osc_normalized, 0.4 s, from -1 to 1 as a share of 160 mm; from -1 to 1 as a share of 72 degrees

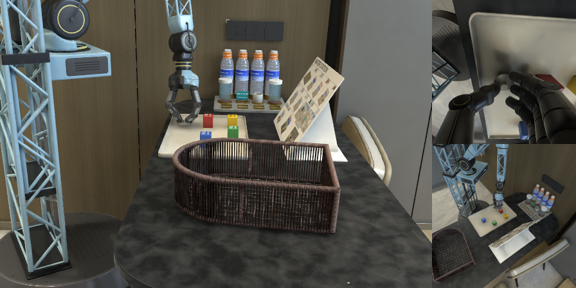R 441 -144 40, -10 -23 -97, 84 -54 4, 19, tips 0 -19 176, 30 18 177, 0 23 179, -30 15 177. Base. Camera -353 -1631 523, 50 80 -33, 85 -53 2

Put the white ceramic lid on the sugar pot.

[0.321, 0.101, 0.255, -0.004, -0.010, 0.106, 0.94, 0.000, 0.000, 0.000, 0.000, 0.000, 0.000, 0.000, 0.000, 0.000, 0.000, 0.000, 0.000, 0.000, 0.000, 0.000]
